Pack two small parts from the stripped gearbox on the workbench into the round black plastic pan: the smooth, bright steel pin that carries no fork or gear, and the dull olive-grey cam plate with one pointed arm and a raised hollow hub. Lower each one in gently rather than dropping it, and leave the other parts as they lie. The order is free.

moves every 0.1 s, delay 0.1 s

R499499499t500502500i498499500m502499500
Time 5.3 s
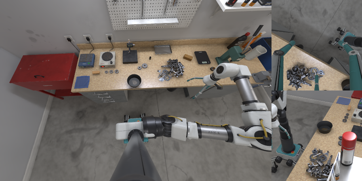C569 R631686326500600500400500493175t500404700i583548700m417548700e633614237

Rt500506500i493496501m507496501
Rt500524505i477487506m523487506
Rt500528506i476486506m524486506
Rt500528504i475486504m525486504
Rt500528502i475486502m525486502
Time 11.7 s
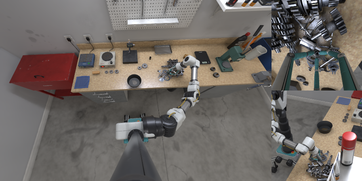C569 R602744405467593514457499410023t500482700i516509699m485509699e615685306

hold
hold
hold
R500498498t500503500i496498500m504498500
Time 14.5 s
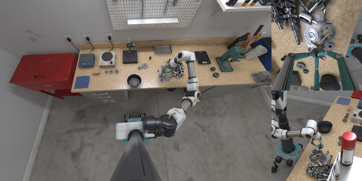C569 R575723397475596512453499412013t500487699i511507699m489506699e614683307

R427497475495503493500e483502517
R427497475495504493500e483495520
R428497474495504493500e484485523
R428498474496504494500e481482526
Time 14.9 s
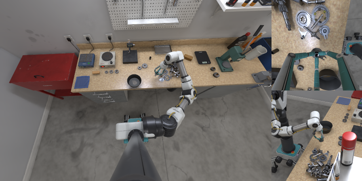C569 R554723390484598508449499414013t500487699i511507699m489506699e609683314

R428498474496503494500e477480529
R428498475496503494500e472480531
R427498475496503493500e468475534
R428498475496504493500e462474535
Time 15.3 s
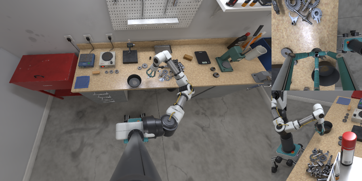C569 R532723382491599505446499416013t500487699i511507699m489506699e600676323

R428498475496504493500e458472535
R429498475496504493500e454472533
R433500476496504493500e452475530
R440503478496503494500e452478526
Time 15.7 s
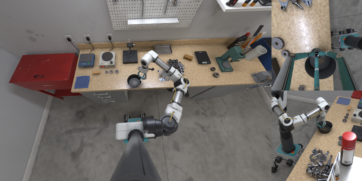C569 R511723374499600501442500418013t500487699i511507699m489506699e586668334

R456509484e466484517
R472513490498501498500e480491509
R487512495
R495507497
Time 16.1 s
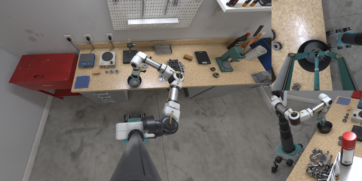C569 R499726370504600498441500420013t500487699i511507699m489506699e578664339

hold
hold
hold
hold
hold
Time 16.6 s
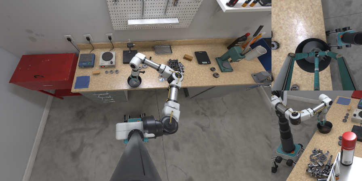C569 R498728369503600497441500420013t500487699i511507699m489506699e578664339

Rt500507497i487492494m514493494
R499499499
hold
hold
R499508499
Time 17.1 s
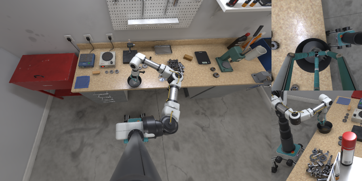C569 R498728369503600497441500420013t500486698i512506699m489506699e578664339

R499518500
R499530500500501499500
R499536500
R498534500
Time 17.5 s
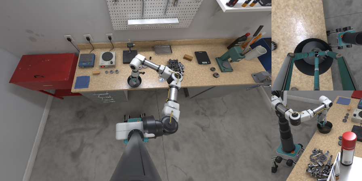C569 R498735370504600497440500420013t500486698i512506699m489506699e577667338

R499528499
R499519500501500500500
R499515499
R499512499
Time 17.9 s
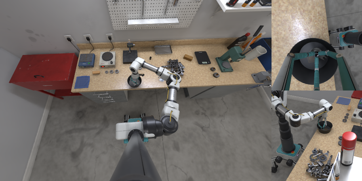C569 R498743370504600498440501420013t500486698i512506699m489506699e577671337

R499510499
R499507499
hold
hold
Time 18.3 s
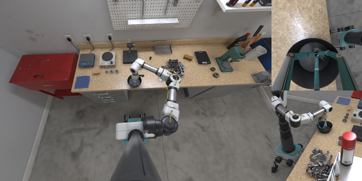C569 R498746370504600498440501420013t500486698i512505699m490506698e577672337

Ri486494495m512494496
hold
hold
Rt500504499i493497498m506497498
Rt500499500i500499500m501500500
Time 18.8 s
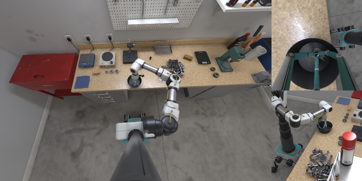C569 R498746370504600498440501420013t500486698i512506699m490506698e577673337

R499494499i501500500m499500500
R499485499
R499472499
R499458499
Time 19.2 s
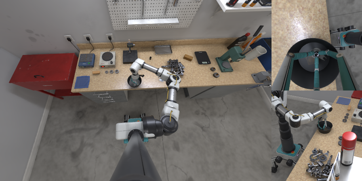C569 R498744370504600498440501420016t500484698i513506699m488506699e577671337

R507451501i501502500m498502500
R522449505t500499501m497502501
R539459509499501500500i502502500m497502501
R555473513499501501500t500499501
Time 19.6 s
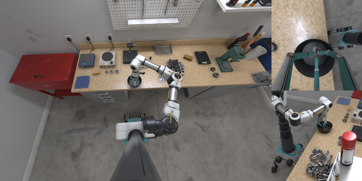C569 R502731371504600498440501420019t500484699i514507699m486508699e582664337

R564486515t500499500
R569494517500501502500
R570497517
R571498517500501502500
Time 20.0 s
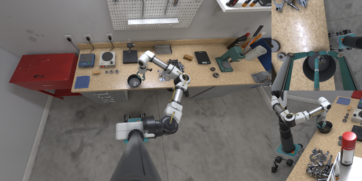C569 R520726376502600497439499421022t500483699i515508699m485508699e596662330

R571498517
R571498517499501501500
R570497517499501501500
R571497517
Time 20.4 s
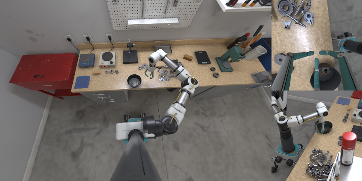C569 R542726382500600496438497421022t500483699i515508699m485508699e607661322

R571497517500501501500
R571498517500501501500
R571499517500502501500
R570500517500501501500
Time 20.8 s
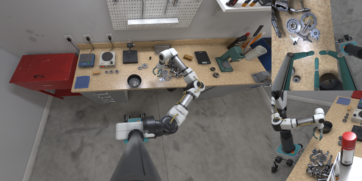C569 R563725387499600496438496422022t500483699i515508699m485508699e614660315

R564507515500501501500
R555519513
R539528509
R524530505
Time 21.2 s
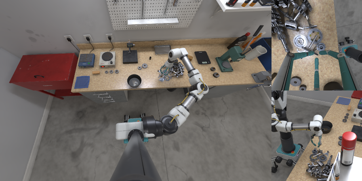C569 R583728392497600495437494423022t500483699i515508699m485508699e617661312

R511523503
R503513500
hold
hold
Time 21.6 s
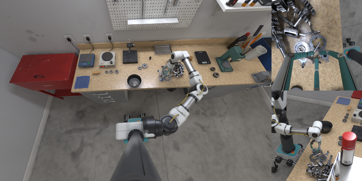C569 R587736394497600495437495423022t500483699i515508699m485508699e617663312

hold
hold
R499499499t500495500i497499501m504498500
hold
Rt500495500i496498500m504498500
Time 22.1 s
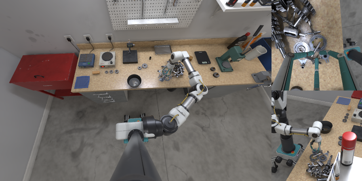C569 R587736394497600496437495423021t500480699i514508700m487507699e617663312

Rt500497500i496498499
hold
hold
hold
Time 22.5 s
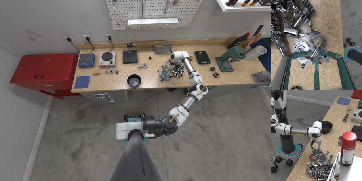C569 R587736394497600495437495423019t500476699i510506699m490506699e617663312

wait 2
R498506499501501501500
R496513499
R496518498
R496518498500501500500
R497516498500501500500
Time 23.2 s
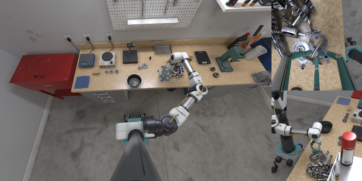C569 R586740394496600496436495423019t500476699i510506699m490506699e617665311

R498515498
R499514498
R499513498
hold
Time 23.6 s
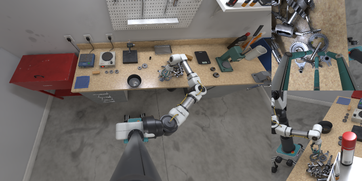C569 R586745393496600496435494424019t500476699i510506699m490506699e616667311

R498504499
hold
hold
R499499498
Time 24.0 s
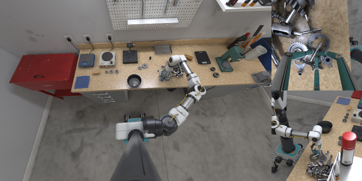C569 R586747393496600496435495424019t500476699i510506699m490506699e616667311

hold
Rt500502500i499499500m502499500
Rt500504500i497498500m504498500
Rt500504500m504498500
Rt500504500i497498500m504498500
Rt500504500i497498500m504498500
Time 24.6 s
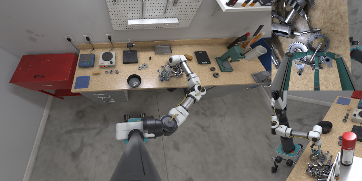C569 R586747393496600496436495424011t500480699i507504699m494504699e616667311

Rt500499500i496498500m504498500
Rt500501500i499500500m501499499
Rt500507498i492496497m509494496
Rt500515495i484491492m517490491
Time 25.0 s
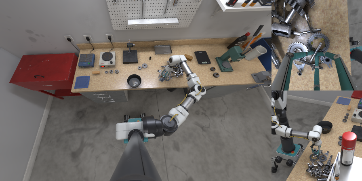C569 R586747393496600496436495424009t500480699i506503700m495503700e616667311

Rt500518493i478488488m523487488
Rt500516494i479489489
Rt500510497i484492492m517491492
Rt500505500i488494495m513493494
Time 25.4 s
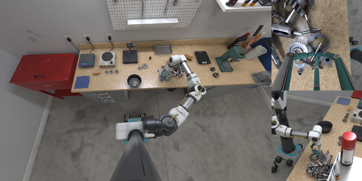C569 R586747393496600496436495424001t500487696i504502699m497502699e616667311

Rt500503501i490495496m510494496
Rt500501501i493497497m508496497
hold
hold
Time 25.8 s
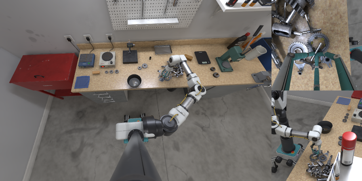C569 R586747394496600496435495424003t500486698i505502699m496502699e617667311

R499493499
R499484499
R499474499e502488501
R498466499t500503499i490497497m510496496
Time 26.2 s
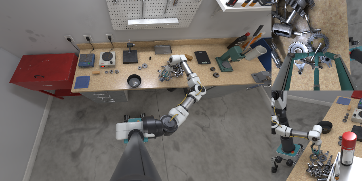C569 R586745393496600496436495424001t500488698i505500698m496500699e617666311

R495456498t500503499i489496496m511495496
R490451497500499500500t500497502i499503501m501501501
R489461497500498500500t500500502i497502501
Rm502502500
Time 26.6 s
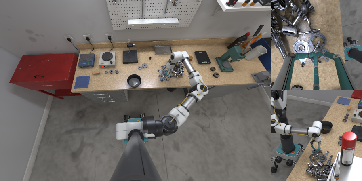C569 R584732393496600496436495424003t500487699i506500699m496500700e617660311

R495490498t500504500
Rt500504500
Rt500504500
Rt500495499i504504499m496503499
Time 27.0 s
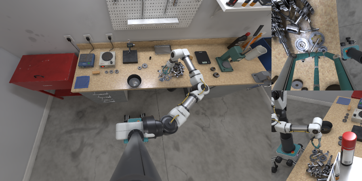C569 R583728393496600496437495423000t500491699i505502700m495502700e617660312

Rt500495499m496503499
R500499499t500494500
Rt500492501
Rt500492501m499501500
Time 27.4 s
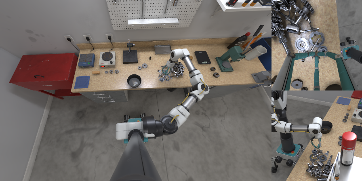C569 R583728393496600496437495423011t500485699i509505699m491505700e617660312

Rt500492500
hold
Rt500498500
hold
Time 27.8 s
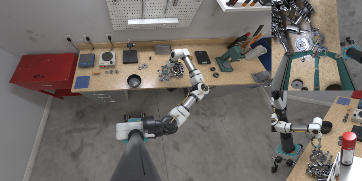C569 R583728393496600496437495423018t500476699i509505699m490505700e617660312

hold
R500507499
R502517500
R504526501500501499500
R505531501
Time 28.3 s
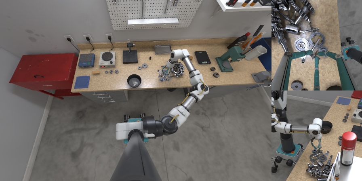C569 R584732393496600496437495423018t500476699i509505699m490505700e617661312

R504529501
R503527500500501500500
R501523499
R500520499
